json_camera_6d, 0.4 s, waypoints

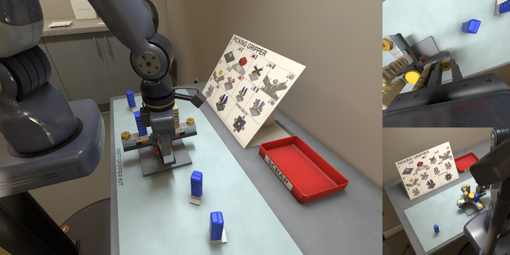R -63 47 498, 3 80 60, 19 59 -78, 24. Base. Camera 466, -3 -80 -61
{"arm": {"position": [-0.063, 0.047, 0.498], "rotation": [0.981, -0.139, 0.136, 0.192, 0.589, -0.785], "gripper": 0.024}, "base": [0.000, 0.000, 0.000]}

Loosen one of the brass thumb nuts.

{"arm": {"position": [-0.062, 0.048, 0.498], "rotation": [0.825, -0.361, 0.435, 0.565, 0.487, -0.666], "gripper": 0.000}, "base": [0.000, 0.000, 0.000]}
